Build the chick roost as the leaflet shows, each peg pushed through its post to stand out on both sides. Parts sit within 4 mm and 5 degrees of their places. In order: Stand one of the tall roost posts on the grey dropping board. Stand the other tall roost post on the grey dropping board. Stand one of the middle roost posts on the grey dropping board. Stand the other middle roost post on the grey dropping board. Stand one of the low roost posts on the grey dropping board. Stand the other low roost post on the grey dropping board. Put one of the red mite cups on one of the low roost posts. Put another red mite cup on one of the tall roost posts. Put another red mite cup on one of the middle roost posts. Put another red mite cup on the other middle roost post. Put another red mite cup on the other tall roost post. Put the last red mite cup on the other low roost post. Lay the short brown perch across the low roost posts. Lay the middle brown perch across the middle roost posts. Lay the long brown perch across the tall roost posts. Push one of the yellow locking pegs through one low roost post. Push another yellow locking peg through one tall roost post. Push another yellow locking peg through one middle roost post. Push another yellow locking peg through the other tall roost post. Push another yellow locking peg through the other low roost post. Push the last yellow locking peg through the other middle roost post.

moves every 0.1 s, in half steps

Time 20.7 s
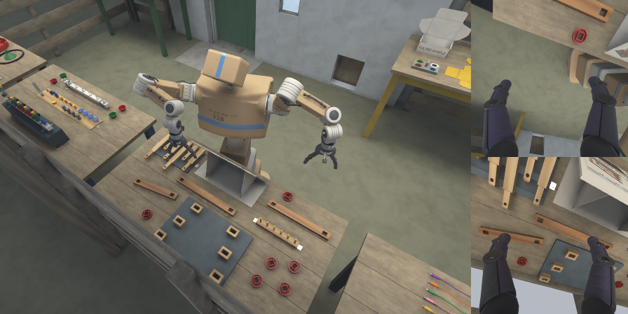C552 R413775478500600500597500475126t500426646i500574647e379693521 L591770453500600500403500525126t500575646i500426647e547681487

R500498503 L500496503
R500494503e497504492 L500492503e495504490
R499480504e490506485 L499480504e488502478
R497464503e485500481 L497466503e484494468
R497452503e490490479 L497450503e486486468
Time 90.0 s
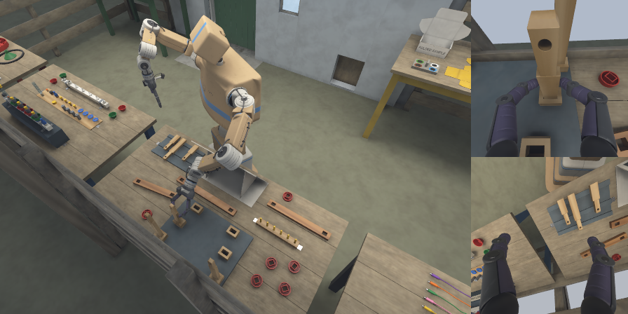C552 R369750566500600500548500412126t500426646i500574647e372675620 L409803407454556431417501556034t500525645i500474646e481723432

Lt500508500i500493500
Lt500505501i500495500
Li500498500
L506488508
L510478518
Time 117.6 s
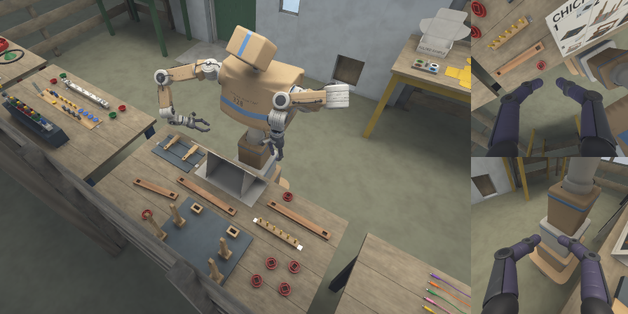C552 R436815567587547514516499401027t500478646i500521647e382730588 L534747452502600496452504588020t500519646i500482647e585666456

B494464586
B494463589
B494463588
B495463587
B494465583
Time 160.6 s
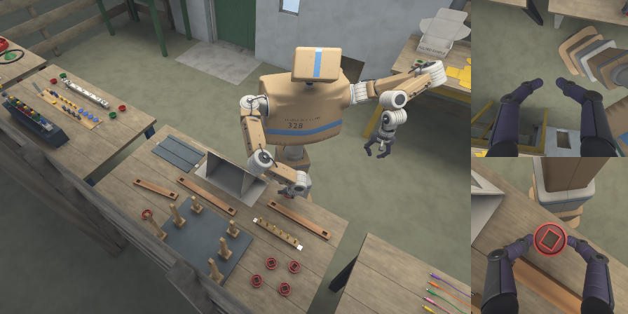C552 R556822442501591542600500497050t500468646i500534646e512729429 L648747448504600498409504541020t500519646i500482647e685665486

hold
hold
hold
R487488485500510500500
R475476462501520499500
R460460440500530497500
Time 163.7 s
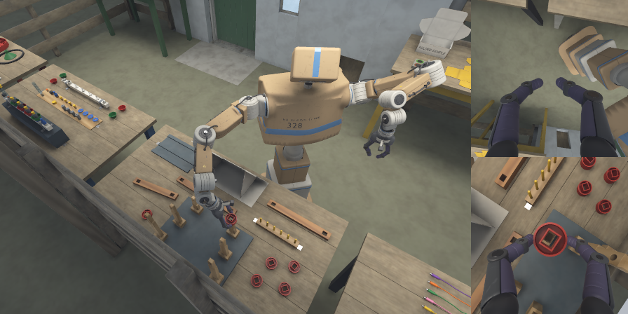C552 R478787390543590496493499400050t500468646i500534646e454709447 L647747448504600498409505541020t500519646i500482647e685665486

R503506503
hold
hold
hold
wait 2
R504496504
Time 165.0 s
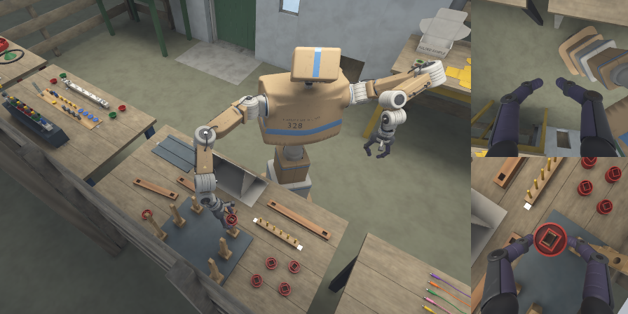C552 R479789390542590496494498400050t500468646i500534646e454709447 L647747448504600498409505541020t500519646i500482647e685665486

R503506506
R503508506501500501500
R502508504
R502508504
R502508504
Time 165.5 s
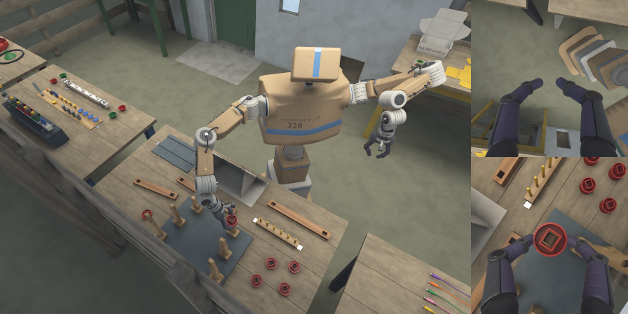C552 R479792390542591497494499400050t500468646i500534646e455711446 L647747448504600498409505541020t500519646i500482647e685665486

R502508504
R503508503
R503508503
R502508504
R502508504
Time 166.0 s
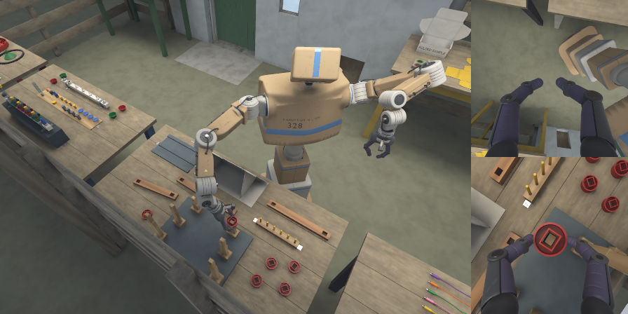C552 R479795390542591497494499400050t500468646i500534646e455712446 L647747448504600498409505541020t500519646i500482647e685665486

R502508504
R503508503
R503508503
R502508504
R502508504
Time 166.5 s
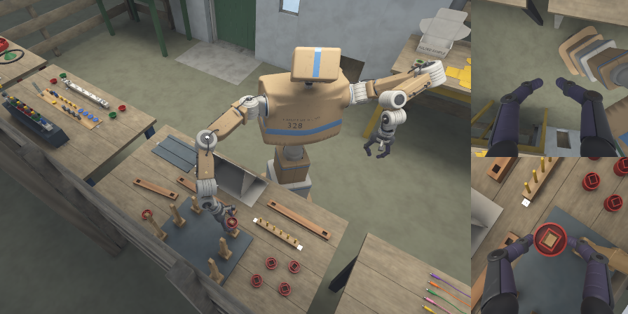C552 R479798390542591497494499400050t500468646i500534646e455714446 L647747448504600498409505541020t500519646i500482647e685665486

R502508504
R503508503
R503508503
R503508503
R502508504
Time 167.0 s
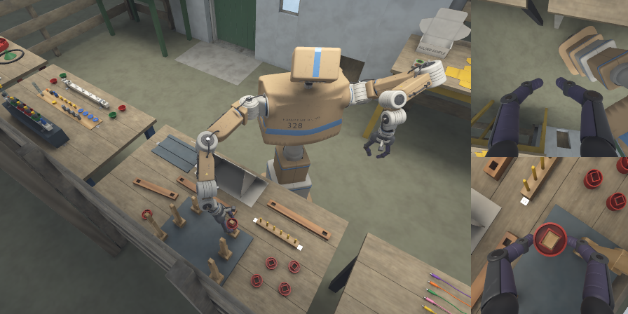C552 R479801390542591497494499400050t500468646i500534646e456716445 L647747448504600498409505541020t500519646i500482647e685665486

R502508504
R502508504
R503508503
R503508503
R503508503
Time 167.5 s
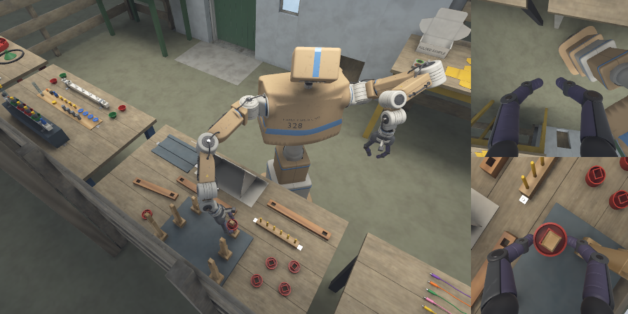C552 R479804390542591497494499400050t500468646i500534646e456717445 L647747448504600498409505541020t500519646i500482647e685665486

R502508504
R502508504
R503508503
R503508503
R502508504
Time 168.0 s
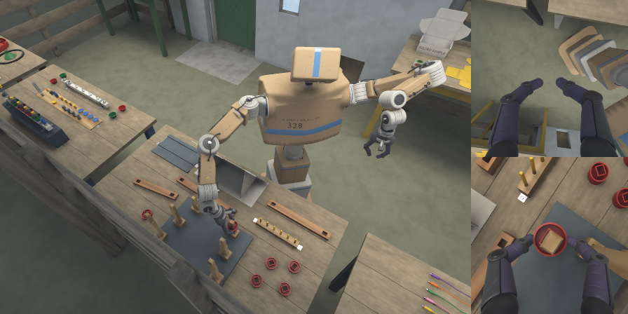C552 R479807390542591497494499400050t500468646i500534646e457719444 L647747448504600498409505541020t500519646i500482647e685665486

R502508504
R503508503
R503506503
hold
R502496504
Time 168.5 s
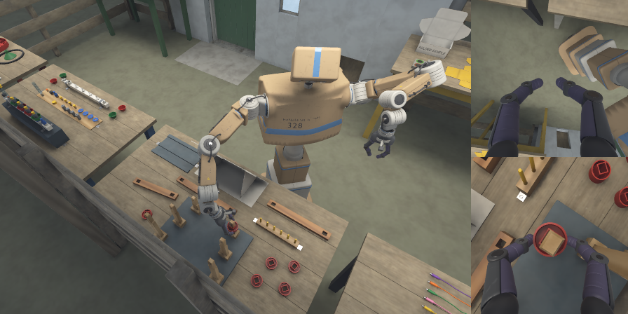C552 R479809390542591497494499400050t500468646i500534646e457720444 L647747448504600498409505541020t500519646i500482647e685665486

hold
hold
Rt500512497i500483497
hold
hold
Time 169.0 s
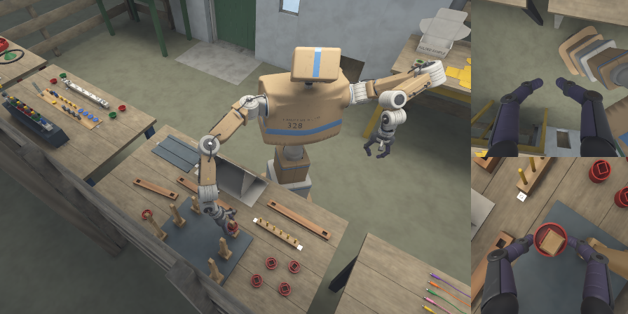C552 R479808390542591497494499400050t500468646i500535646e457720444 L647747448504600498409505541020t500519646i500482647e685665486

Rt500507499i500489499
Rt500501500i500498500
Rt500498500i500501500
Rt500496500i500503500
Rt500491500i500507500
Rt500491500i500508500
Rt500494500i500504500
hold
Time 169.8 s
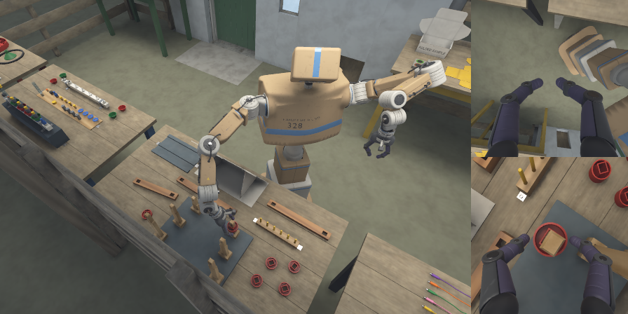C552 R479809390542591497494499400068t500458646i500542647e457720444 L647747448504600498409505541020t500519646i500482647e685665486

R500492503
R500480503
R497464503
R493450504
R492438506
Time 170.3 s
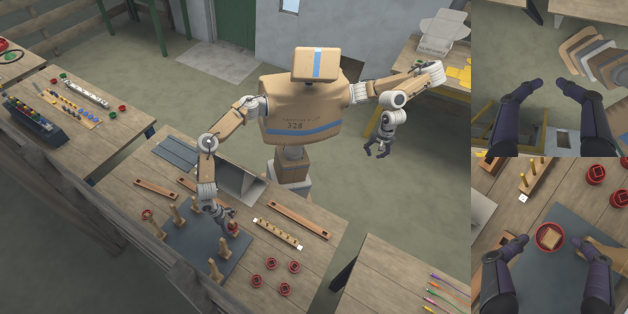C552 R478803390542591496493499400068t500457646i500542647e456717445 L647747448504600498409505541020t500519646i500482647e685665486

R496428504499504499500
R511430503496508496500t500499500i500501500
R537434499490518493500
R561450494488524492500
R569472491488528492500
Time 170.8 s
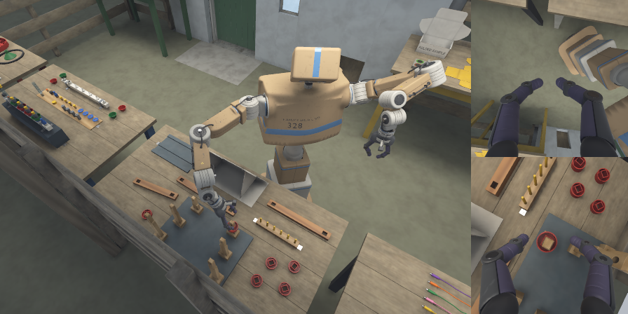C552 R483787389544589486482494402069t500457646i500543647e448712453 L647747448504600498409505541020t500519646i500482647e685665486

R568494490493526493500
R553508490496520493500
R538512492497512494500
R520508497500506497500
hold
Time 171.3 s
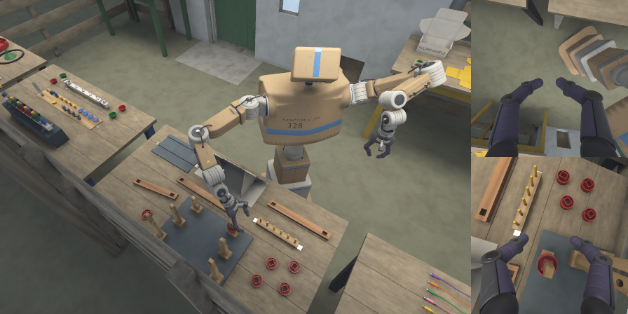C552 R495789386545586476467491406070t500457646i500543647e447716454 L647747448504600498409505541020t500519646i500482647e685665486

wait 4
R500498503
hold
R500498503
hold
hold
hold
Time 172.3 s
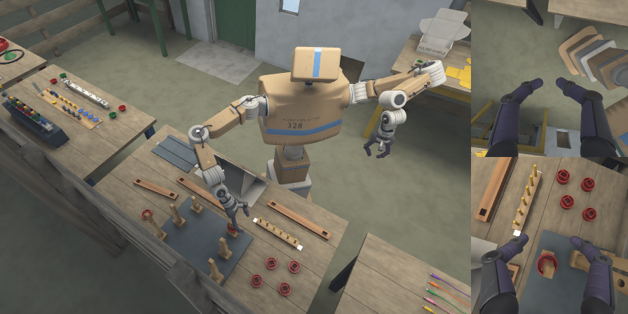C552 R494789386545586476467492406070t500457646i500543647e447716454 L647747448504600498409505541020t500519646i500482647e685665486

B504499505
B513499514
B524498525
B532497533
B536497537
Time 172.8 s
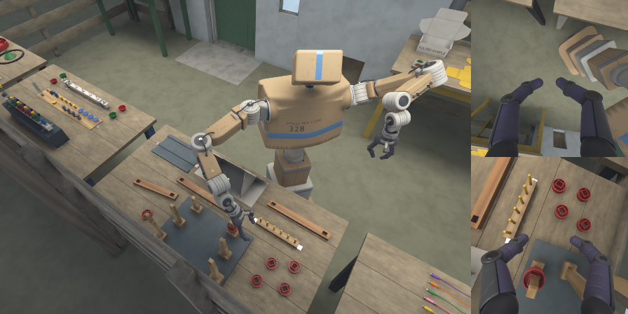C552 R503789373547586479473491404070t500457646i500543647e452716437 L652747445504600498406505535020t500519646i500482647e686665484

B534497535
B528497530
B518498519
hold
hold
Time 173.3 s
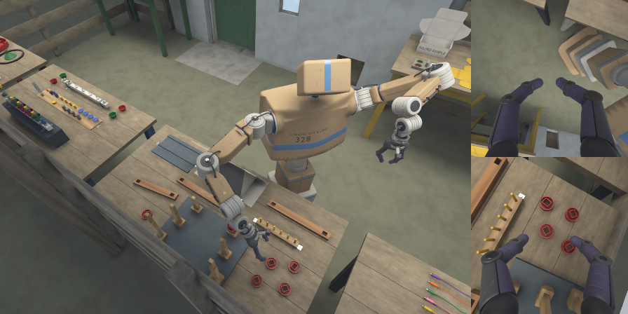C552 R516789355548586483481492402070t500457646i500543647e459716417 L659747439504600499404505527020t500519646i500482647e690665483

hold
hold
hold
R508520497501502501500
R516542498504502504500
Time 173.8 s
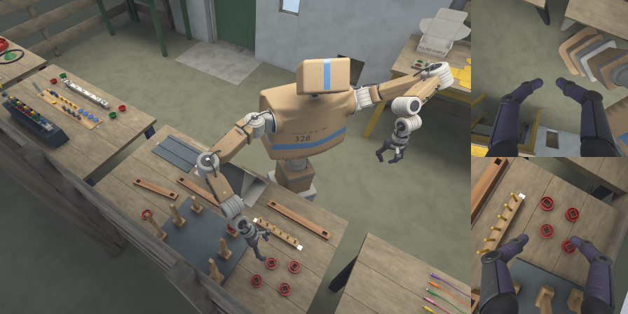C552 R517790355548586483481492402070t500457646i500543647e460716416 L658747439504600499404505527020t500519646i500482647e690665482

R524564495507504504500
R530576492509504505500
R531586491509506508500 L502498504
R529584489509506508500
R524568492506504506500
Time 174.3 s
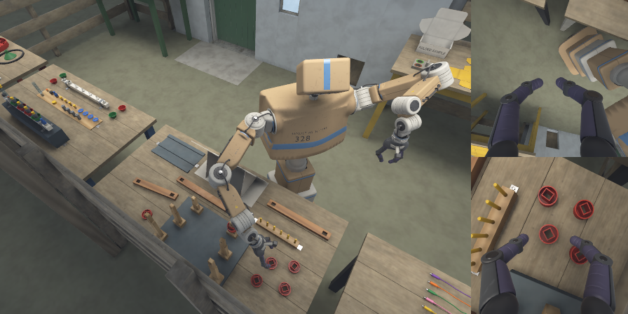C552 R523810353543590489477499403070t500457646i500543647e472725408 L658747439504600499404505527020t500519646i500482647e690665482

R517546497503502503500
R508520500500502503500
hold
hold
hold
